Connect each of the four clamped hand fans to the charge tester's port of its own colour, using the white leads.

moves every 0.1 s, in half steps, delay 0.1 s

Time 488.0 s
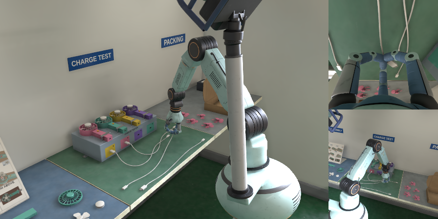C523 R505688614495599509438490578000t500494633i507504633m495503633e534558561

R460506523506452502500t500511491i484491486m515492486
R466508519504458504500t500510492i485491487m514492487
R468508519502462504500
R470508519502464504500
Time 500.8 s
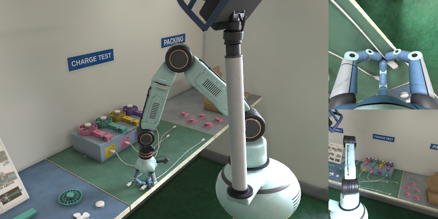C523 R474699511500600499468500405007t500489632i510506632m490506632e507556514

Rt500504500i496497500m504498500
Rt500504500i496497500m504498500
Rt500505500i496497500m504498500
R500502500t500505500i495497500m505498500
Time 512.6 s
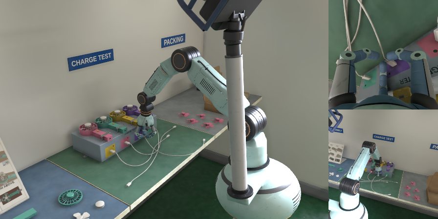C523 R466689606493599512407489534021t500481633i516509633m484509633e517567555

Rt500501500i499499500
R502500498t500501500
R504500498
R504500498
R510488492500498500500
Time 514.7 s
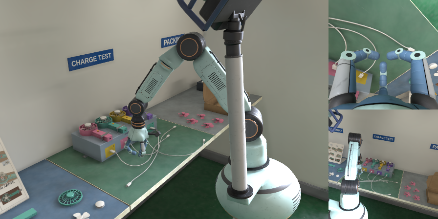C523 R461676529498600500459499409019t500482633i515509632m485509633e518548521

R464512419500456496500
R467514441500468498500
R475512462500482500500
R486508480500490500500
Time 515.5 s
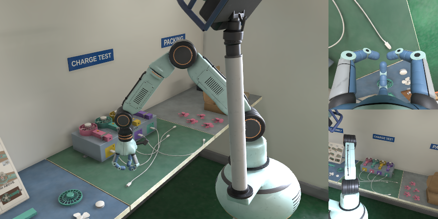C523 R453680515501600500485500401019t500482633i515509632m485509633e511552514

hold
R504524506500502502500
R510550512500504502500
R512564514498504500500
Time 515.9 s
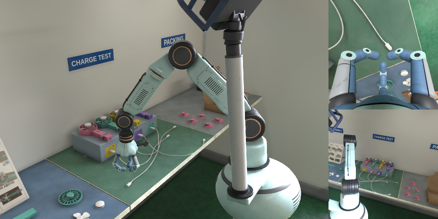C523 R454685516500600500483500401019t500482633i515509632m485509633e509555515

R510562512498504500500
R508552508
R504540502
R500526498
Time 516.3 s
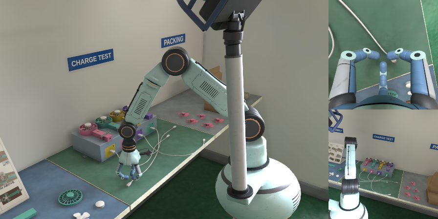C523 R456697517500600499481499402019t500482633i515509632m485509633e503561517

R498514498
R500510498
R500508498
hold
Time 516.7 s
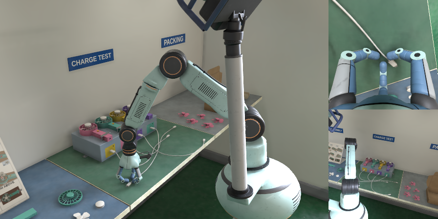C523 R455699517500600499481499402019t500482632i515509632m485509633e502563517

R498502500
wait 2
Rt500504500i496498500m504497500
hold
Rt500504500i496498500
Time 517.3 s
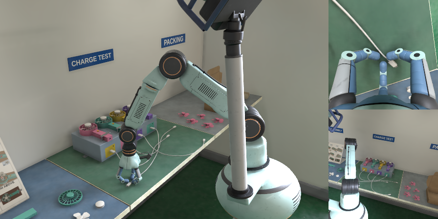C523 R455699517500600499482499402013t500485632i512507632m487507632e502563517

Rt500504500i496498500m504498500
Ri496498500m504498500
Rt500504500i496498500m504498500
Rt500504500i496497500m504498500
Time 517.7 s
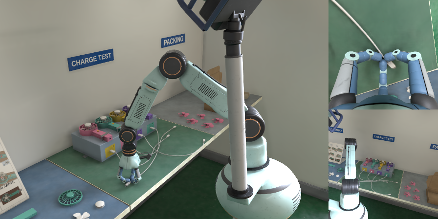C523 R455699517500600499482499402005t500489632i508506632m491505632e502563517

Rt500504500i496497500m504498500
Rt500505500i496497500m505498500
Rt500503500i498498500m505497500
Rt500500499i499499499m506497499
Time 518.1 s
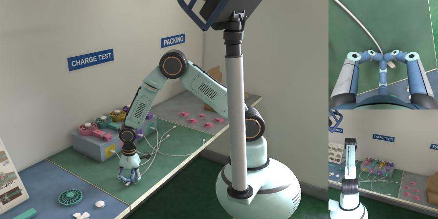C523 R455698517500600499482499402001t500491634i508505634m493503634e502563517

R502504500m506497499
R502502500t500506496i492495494m507496494
Rt500515490i481490484m516491484
Rt500521484i473486473m524487472
Rt500521481i473485469m526486469
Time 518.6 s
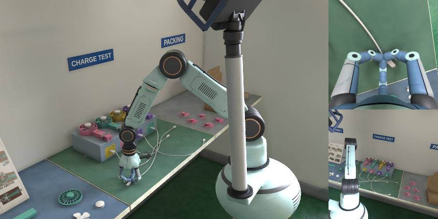C523 R455699517500600499482499402000t500493633i508504634m494503633e502563517

R500502500
Ri473485470
hold
hold
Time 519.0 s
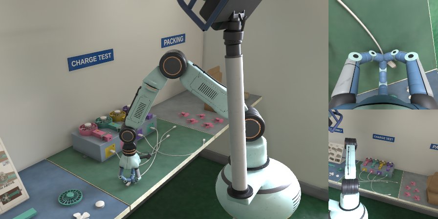C523 R455699517500600499482499402000t500494632i507504633m494503633e502563517

hold
Rt500520482
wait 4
R500488500
R500472502500502500500
R504462504500508500500
R506458506500518502500t500517485i476486475m523487475
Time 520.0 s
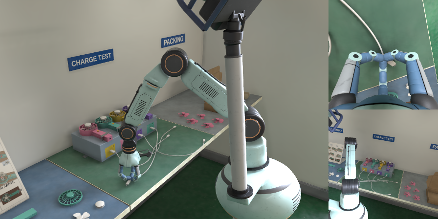C523 R456694517500600499479499402000t500494632i507504633m494503633e505559517

R510446512498532502500t500514489i480489481m520489481
R512434520498544502500t500511492i484491487m515492487
R515434532498552502500t500510492i485492487
R515442544498556504500
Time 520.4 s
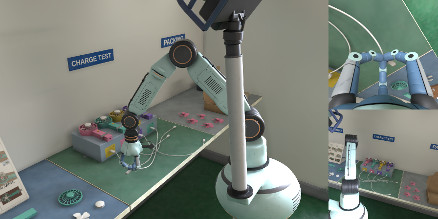C523 R459679523497600499446497416000t500493633i508504634m494502634e514550518

R511458560498558504500t500513490i482490484m517491484
R511474576498560504500t500515488i480489480m520489480
R510486586498560504500i480489481m519490481
R508490590500560504500t500511492i485492487m515492487
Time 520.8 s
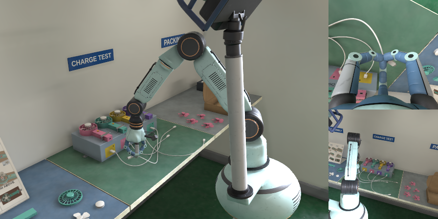C523 R461674537493600499418494443000t500494633i508504634m494503634e521546524

R508492590502558504500
R508492590502558504500
R508492592500560506500
R508492588500558506500t500512491i483491485m516491485
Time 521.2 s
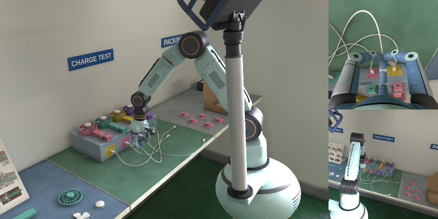C523 R463672559490599504401490490000t500493633i508504634m494503634e523547531

R504494580502552504500t500511492i484492487m515492487
R495494568502546502500
R487498556502540502500
R481500548502536502500
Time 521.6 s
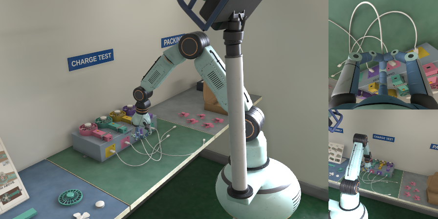C523 R462671572490599508403489520000t500494633i508504634m494503634e523549536

R479500536502524502500
R481500528502514502500
R482500518
R484498512
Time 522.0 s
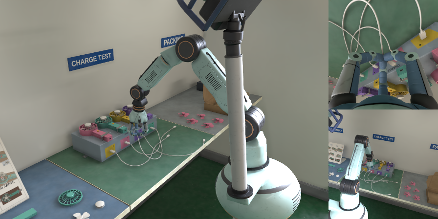C523 R457671579490599510406487532000t500494633i508504634m494503634e520552539

R490500506500500500500
R496500504
hold
hold
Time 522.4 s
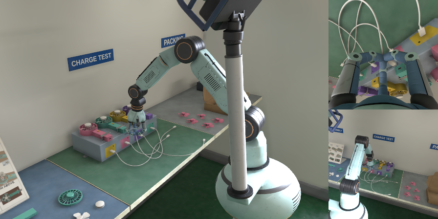C523 R456671580490599510406487532000t500494633i508504634m494503634e520553539

hold
R490500504496504500500
R482498510492506500500
R480498512492506500500
R484500510492504502500
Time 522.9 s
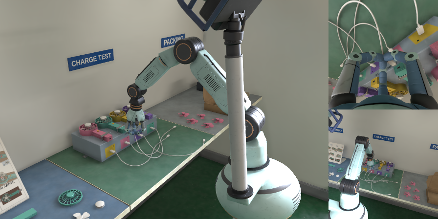C523 R454671581490599507407488535000t500494633i508504634m494503634e518555541

R488500508
R492500506
R494502506
R496504504
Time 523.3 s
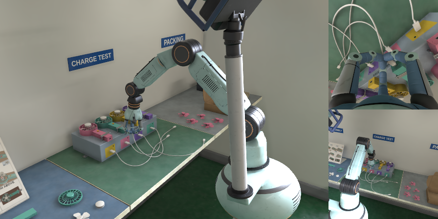C523 R451671583489599504408489537000t500494633i508504634m494503634e517557542

R498504504
R498502504
R496502506
R494500504t500512491i483491485m516491485
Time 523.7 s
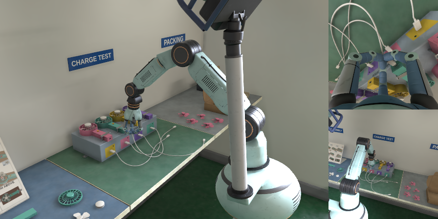C523 R451671583489599504408489537000t500493633i508504634m494502634e516558543

Rt500514489i481489482m519490482
Rt500516487i478488479m521489479
Rt500518485i476487476m523488476
Rt500519483i474486472m525487472
